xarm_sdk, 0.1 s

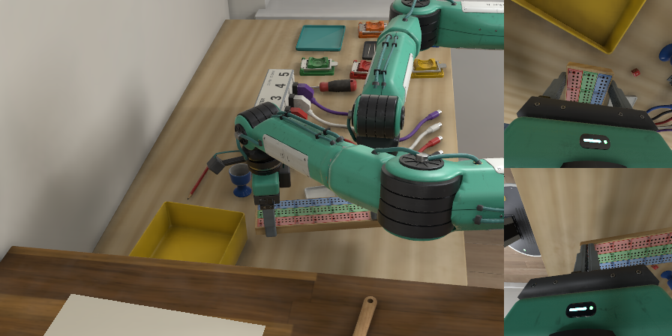R 515 131 110, -2 0 -100, 98 20 -2, 3. L 720 138 84, -2 0 -100, 20 -98 0, 80. Base. Camera 466 1082 912, 23 -78 -59, -97 -23 -9
right.set_servo_cartesian([515.3, 130.8, 110.4, -178.7, -0.3, 101.8])
right.set_gripper_position(23)
left.set_servo_cartesian([720.2, 138.0, 83.5, 179.9, 1.1, 11.8])
left.set_gripper_position(616)
base.move(0.0, 0.0, 0.0)

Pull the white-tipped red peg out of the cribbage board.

right.set_servo_cartesian([515.6, 130.8, 113.9, -178.9, -0.2, 101.9])
right.set_gripper_position(0)
left.set_servo_cartesian([720.1, 137.9, 83.6, 179.8, 0.8, 11.9])
left.set_gripper_position(538)
base.move(0.1, -0.2, 0.0)
